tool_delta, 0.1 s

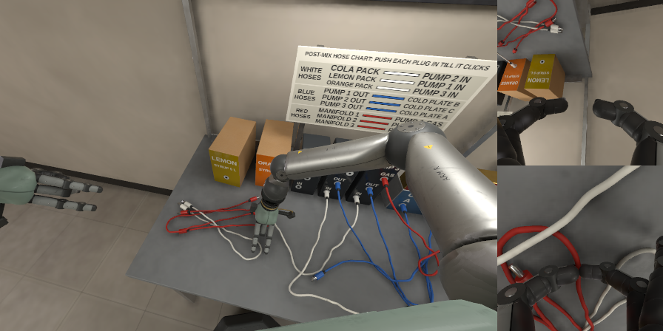R 45 725 336, -16 98 -9, -6 -10 -99, 0, tips 0 -10 128, 23 89 140, 0 6 131, -23 91 139. L -438 405 307, 32 74 59, -88 1 47, 26, tips 0 23 129, 23 -102 129, 0 -21 130, -23 -103 129. Base. Camera 737, 0 74 67, 100 0 0

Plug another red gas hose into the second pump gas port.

R500500500500500500500t500512492i500494503m500479484r500493504 L500500500500500500501t500500500i500500500m500500500r500501500 B500500500
